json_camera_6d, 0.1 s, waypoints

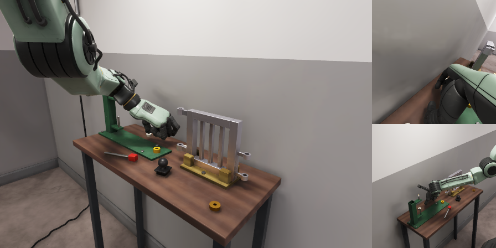R -88 42 835, 13 74 66, 94 12 -31, 22, tips 22 27 129, 22 86 131, 8 52 89, -13 49 80. Camera 1043, 2 -95 -31
{"arm": {"position": [-0.088, 0.042, 0.835], "rotation": [0.308, -0.662, 0.683, 0.943, 0.117, -0.311], "gripper": 0.022, "thumb": [0.022, 0.027, 0.129], "index": [0.022, 0.086, 0.131], "middle": [0.008, 0.052, 0.089], "ring": [-0.013, 0.049, 0.080]}}

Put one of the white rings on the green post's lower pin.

{"arm": {"position": [-0.055, 0.043, 0.817], "rotation": [0.312, -0.662, 0.682, 0.941, 0.119, -0.316], "gripper": 0.016, "thumb": [0.022, 0.031, 0.128], "index": [0.023, 0.082, 0.130], "middle": [0.008, 0.052, 0.089], "ring": [-0.013, 0.049, 0.078]}}
